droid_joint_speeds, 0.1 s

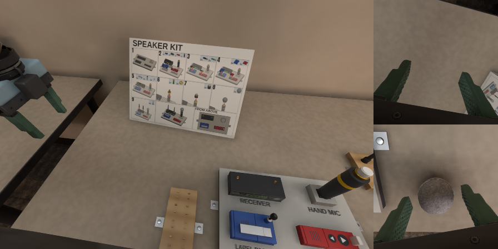R joints 114 111 -99 132 -98 78 9, 270 -487 41, 0 0 -100, 23 -97 -1, 70. L joints 133 73 -85 120 102 -103 -42, 415 360 211, 0 0 -100, 100 0 0, 69. Torso joints 362. Base. Camera 207 10 481, 66 9 -75, 13 -99 0

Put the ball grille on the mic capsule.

[-0.08, -0.04, -0.10, -0.06, -0.09, -0.15, 0.00, 0.36, 0.00, 0.00, 0.00, 0.00, 0.00, 0.00, 0.00, 0.37, 0.000, 0.000, 0.000, 0.00]
